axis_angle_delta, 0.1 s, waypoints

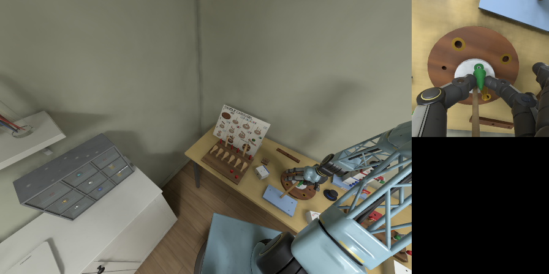R 565 -292 891, 13 5 -99, 19 98 7, 10, tips 0 -18 175, 30 96 176, 0 15 178, -30 94 176. Base. Camera 17 223 1759, 66 17 -73, 25 -97 0

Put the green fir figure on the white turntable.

position: 0.0 -0.1 0.0; rotation: -0.66 -0.29 -0.69 0.3; gripper: 0.0; thumb: 0.0 0.8 -0.3; index: 0.0 0.0 0.0; middle: 0.0 -1.4 -0.6; ring: 0.0 0.0 0.0
base: 0.0 0.0 0.0
